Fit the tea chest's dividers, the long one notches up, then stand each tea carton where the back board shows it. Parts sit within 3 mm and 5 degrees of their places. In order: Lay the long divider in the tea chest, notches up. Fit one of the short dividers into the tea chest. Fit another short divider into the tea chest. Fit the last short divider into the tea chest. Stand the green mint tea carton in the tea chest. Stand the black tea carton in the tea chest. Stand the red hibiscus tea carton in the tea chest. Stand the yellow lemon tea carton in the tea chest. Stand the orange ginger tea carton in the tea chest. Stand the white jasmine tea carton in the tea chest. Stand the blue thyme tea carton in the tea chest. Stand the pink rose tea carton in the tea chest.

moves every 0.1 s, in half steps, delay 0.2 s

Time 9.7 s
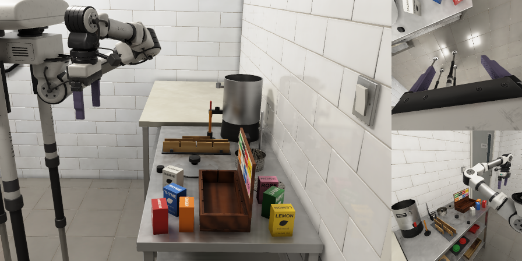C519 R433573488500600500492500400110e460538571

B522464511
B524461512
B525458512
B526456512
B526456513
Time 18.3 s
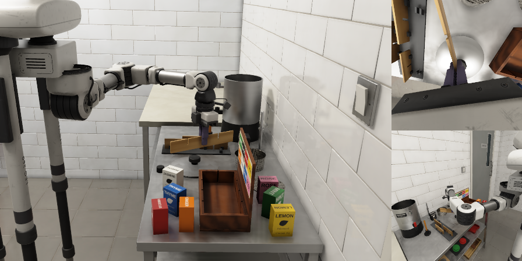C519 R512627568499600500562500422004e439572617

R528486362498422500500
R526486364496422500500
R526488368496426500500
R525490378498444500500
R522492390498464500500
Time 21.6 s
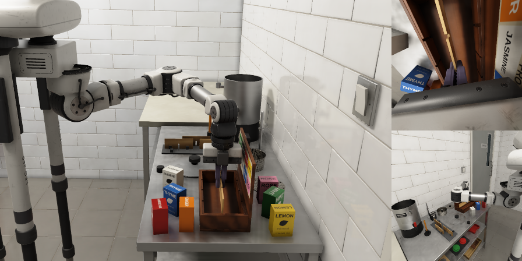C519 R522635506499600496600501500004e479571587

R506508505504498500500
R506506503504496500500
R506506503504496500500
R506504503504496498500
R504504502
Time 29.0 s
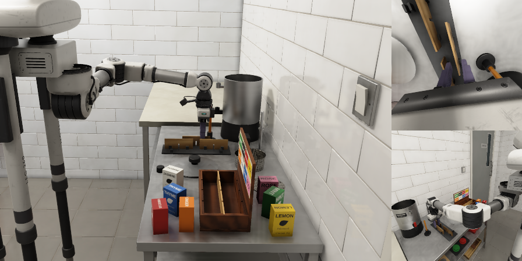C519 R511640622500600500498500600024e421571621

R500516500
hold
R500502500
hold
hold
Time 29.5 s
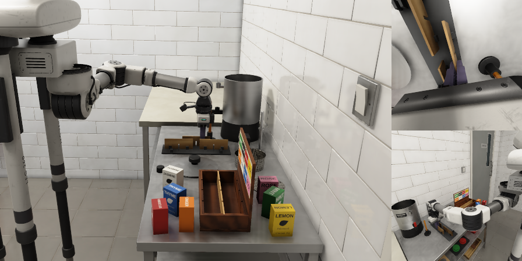C519 R511644622500600500498500600003e421573621

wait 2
R500490500
R500478498
R501458494e496486500
R501442486
R503432462
R504434434500502500500
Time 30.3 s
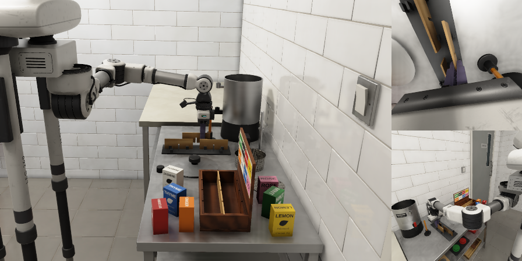C519 R511637620500600500498500600003e421570621

R506446408500512500500
R507458398498524500500
R507470402498546500500
R506478412498564500500
R505484422498576498500
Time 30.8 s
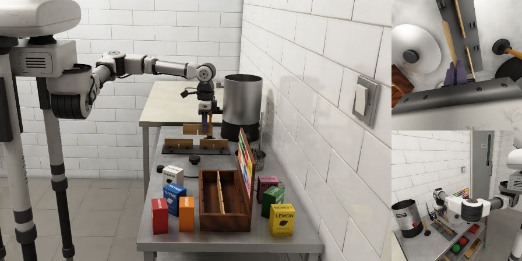C519 R512623597500600500521500598003e424563620

R505484426498578498500
R504486428498578500500
R505484426500578500500
R505486426498578500500
R505484426498578500500
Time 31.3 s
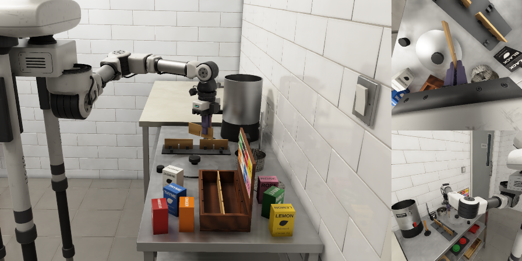C519 R513620580501600499573500568003e430563618

R504486428498578500500
R504486428498578500500
R504486428498578500500
R504484428498578500500
R502484428498580500500
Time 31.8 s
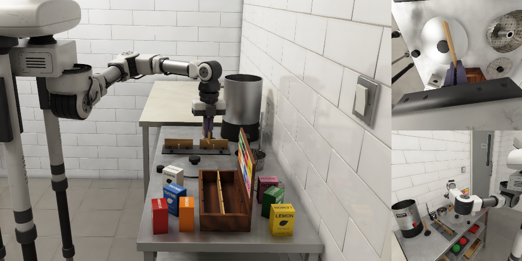C519 R514616562500600497600500506003e440563615

R505484426498580502500e554514477
R504486428498578502500e557514473
R504486428498578502500e555508471
R502488428498578500500
R503490426498578500500
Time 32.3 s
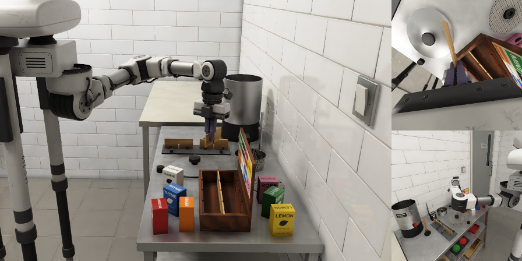C519 R515612543497600496580500440003e453565609

R504496428498578502500
R504502430500576502500
R504514436500568502500
R503528448500558500500
R501548468500546500500
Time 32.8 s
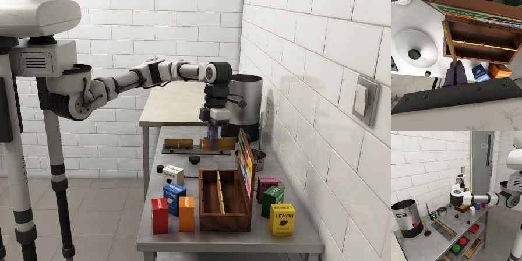C519 R516612525494600499526500404003e467567599

R499560486500532500500
R500560498500518500500
R500554500
R500538502500502500500
R500522500
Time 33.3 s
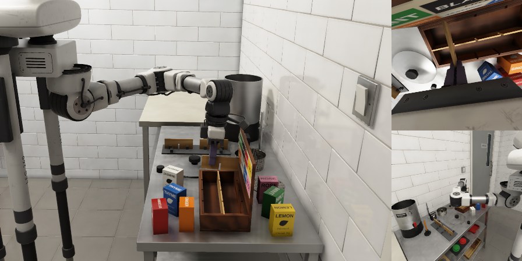C519 R516625521494600500501500400003e470574597

R500510500
hold
hold
R500500500
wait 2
R500502500
R502508502
R502512502
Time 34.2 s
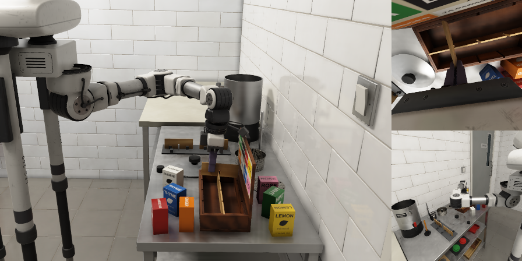C519 R516629521494600500501500400003e470576597

R502512502
R500512500498500498500
R500510500
R500508502
R499504506500498502500
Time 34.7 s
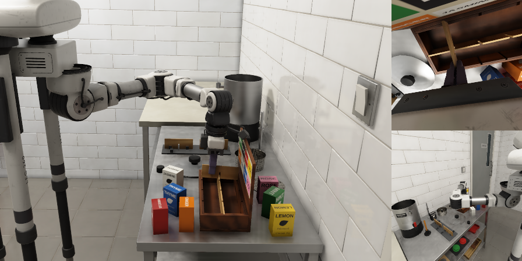C519 R516631521494600499501500400003e470578598

R499504508
R501504508
R502504502502500500500
R504506500502502498500
R502508500502502496500
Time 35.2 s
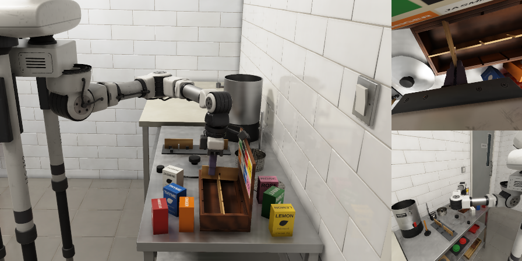C519 R516632522494600499501499400003e469578598

R502506498500500496500
R500504496500496496500
R501504494500492498500
R501504492500492498500
R501502494498494498500
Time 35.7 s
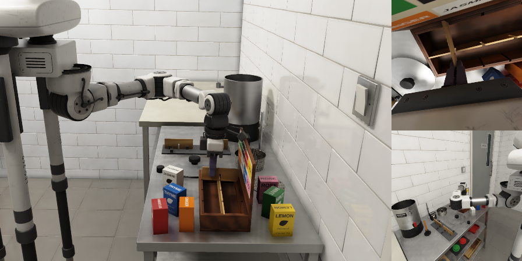C519 R517633522497600500501500400003e469578598

R501504494498496498500
R500508498498498496500
R500512498498502496500
R500516500498502496500
R498514500498502498500
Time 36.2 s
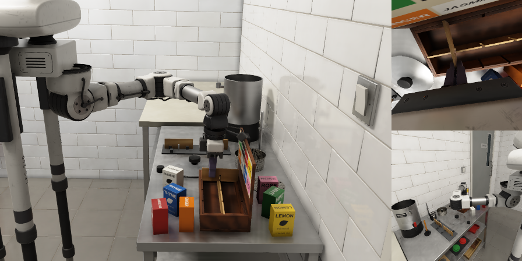C519 R517634522498600500503500400003e469578598

R498512500498502498500
R500512500
R500512500
R500512500
R500512500
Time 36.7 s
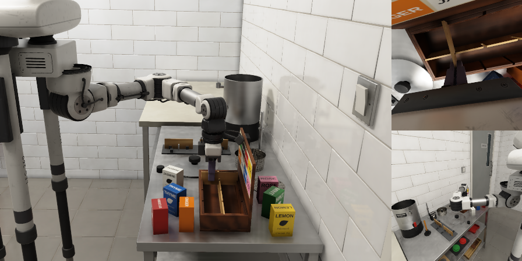C519 R516637522500600499501499400003e468580599

R500512500
R500512500
R500512500
R500512500
R500512500
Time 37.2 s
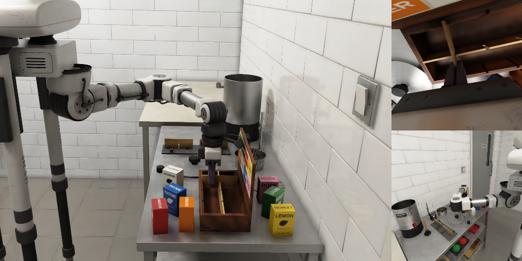C519 R516641522500600499501499400003e468582599

R500512500
R500512500
R500510500500500498521
hold
R500500500
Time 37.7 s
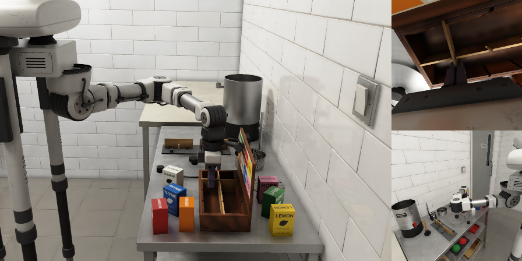C519 R516643522500600499501499400003e468583599

hold
hold
hold
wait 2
R500490500
R500478500
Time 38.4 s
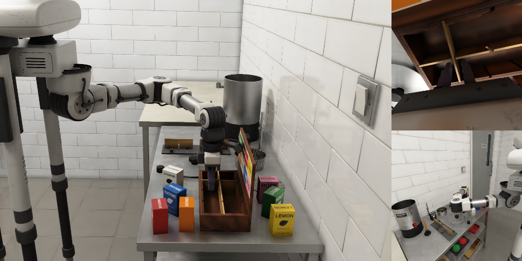C519 R516644522501600499501499400024e468583599

R500462500
R500452502e500484500
R501450512500498502500
R504456526500492502500
R508468551500476500500
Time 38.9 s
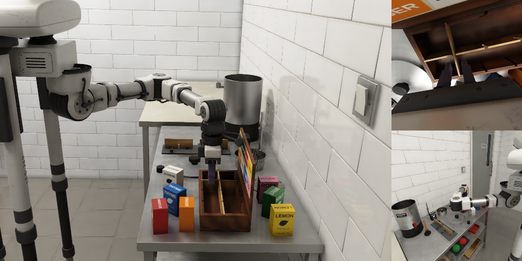C519 R516635522501600499501499400024e467579600

R512474569500456500500
R511482577500438500500
R510486573500426500500
R508492571502422500500
R510494571502422500500
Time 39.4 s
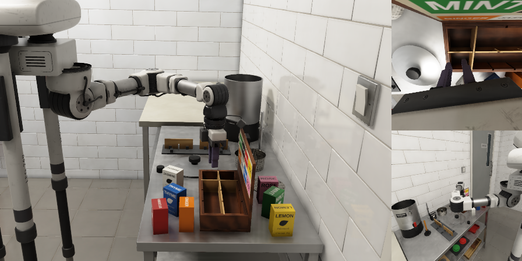C519 R519628537501600499535499406024e458576607

R510496569500422500500
R510496569500422500500
R510496569500422500500
R508496569500422500500
R508496569500422500500
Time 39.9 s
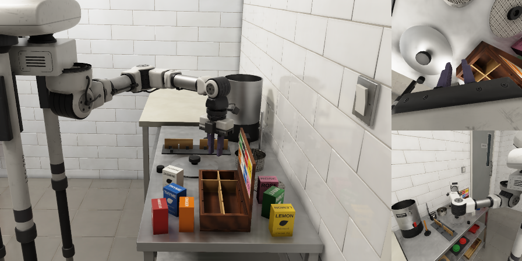C519 R521627556500600500590500456024e450574612

R510496569500422500500e475502512
R510494571500422500500
R510496569500422500500
R508494571502422500500
R508496569502422500500
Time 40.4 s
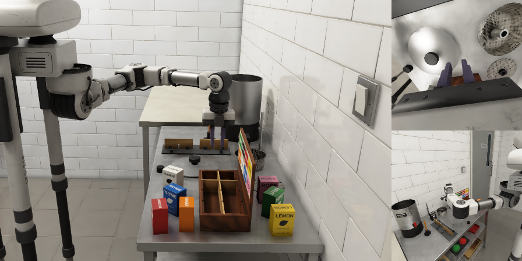C519 R524626574500600500597500524024e443573615

R510496569500422500500
R510496569500422498500
R510496569500424498500
R510496569500424500500
R510498571500422500500
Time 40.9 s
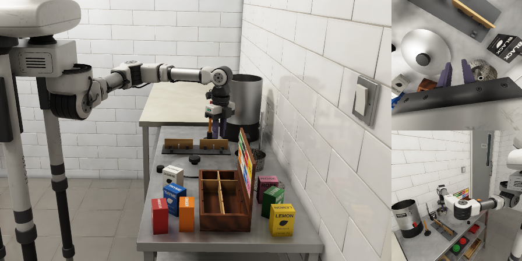C519 R526625590500600500565500576024e439571617

R510500571502424500500
R508504571502436500500
R508506565500450500500
R508512551500468500500
R505518533500484498500
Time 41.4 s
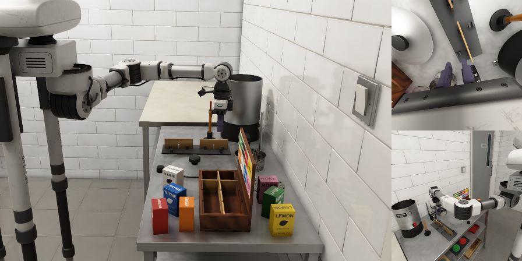C519 R528625607500600500509500600024e438571617

R503528516
R499536506
R500532500
R500522500
hold
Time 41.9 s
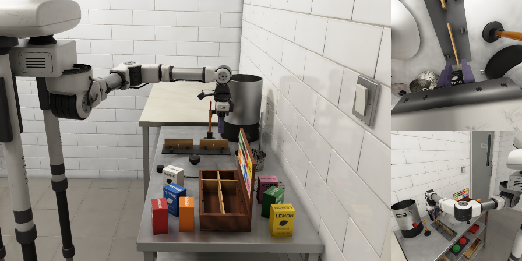C519 R529631614500600500498500600024e438574617

R500504500
hold
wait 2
R500508500
R500516498
R500530498e502520500
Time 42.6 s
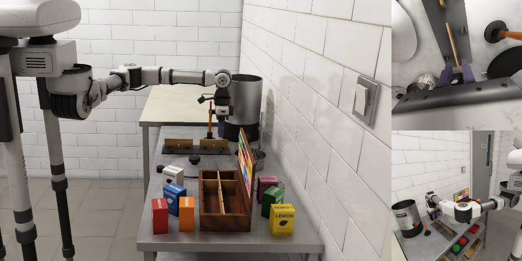C519 R529633614501600500498500600024e438575617

R500538498e504524500
R500540500
R500534500500498500476
R500526500
R500518500
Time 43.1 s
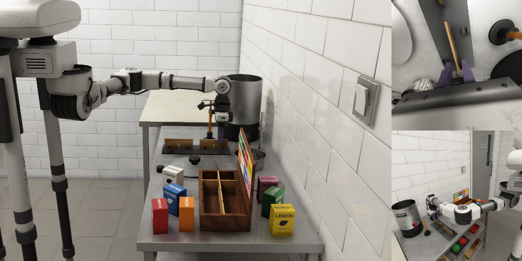C519 R529641613500600500498500600024e438580617

hold
hold
hold
hold
hold
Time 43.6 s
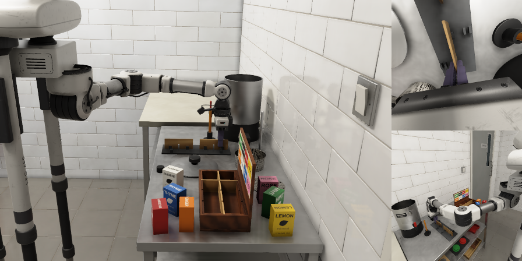C519 R529644613500600500497500600003e439581617

hold
R500490500
R500476498
R497456494500502500500
R493442485500506500500
R483440462500518500500
R473444437500534500500
